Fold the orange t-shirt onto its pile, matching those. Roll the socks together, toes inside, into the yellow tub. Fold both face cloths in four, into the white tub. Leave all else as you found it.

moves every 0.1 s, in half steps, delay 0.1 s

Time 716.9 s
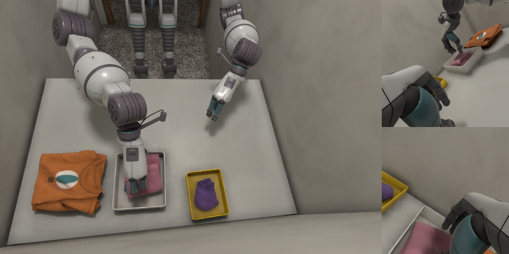C565 R478679285501599490508490401048t521524653i530593654m506592654e407649407 L543680352490597476540526588030t522467653i530417654m506417654e573674491

R494502527518496503500t500501500
R494504525520496503500t500505500i500496500m500497500
R495506519522494501500t500499500i500499500m500499500
R498510512518494501500t500498500
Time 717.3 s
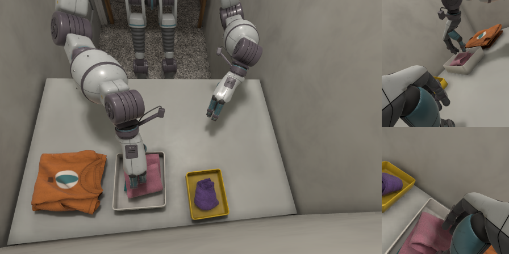C565 R477680291499600502512502401043t521527653i530591654m506591654e406648406 L543680352490597476540526588030t522467653i530417654m506417654e573674491

R499516504
R500522502504500501500
R500528502
R500528500
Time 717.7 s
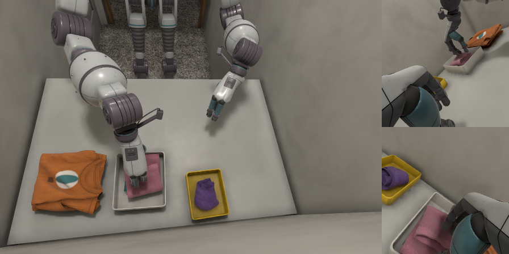C565 R477683293498599510514510402045t521525653i530591654m506590654e407647405 L543680352490597476540526588030t522467653i530417654m506417654e573674491

R500528500
R500524500
R500520500e496500501
R500510500
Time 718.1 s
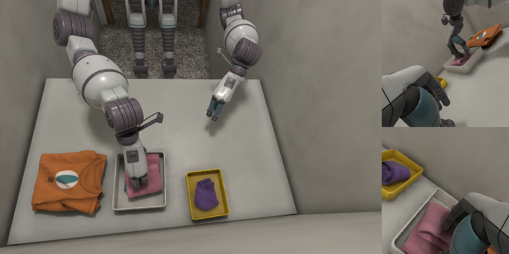C565 R477688293498599511514511402045t521525653i530591654m506590654e408648406 L543680352490597476540526588030t522467653i530417654m506417654e573674491

hold
hold
hold
R500504500
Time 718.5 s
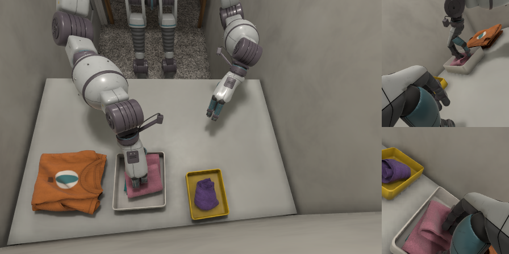C565 R477690293498599510514510402045t521525653i530591654m506590654e407648406 L543680352490597476540526588030t522467653i530417654m506417654e573674491

R500510500
R500516500
R500514500
hold
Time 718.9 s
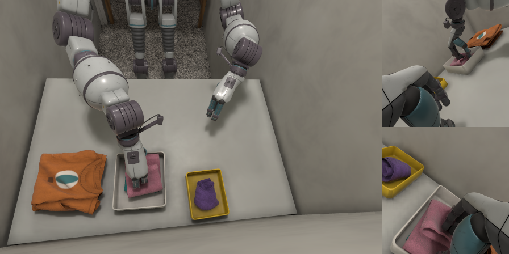C565 R477691293498599510514510402045t521525653i530591654m506591654e407649406 L543680352490597476540526588030t522467653i530417654m506417654e573674491

R500504500
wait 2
R501502496m500501500
R501502494
R501502490i501501501
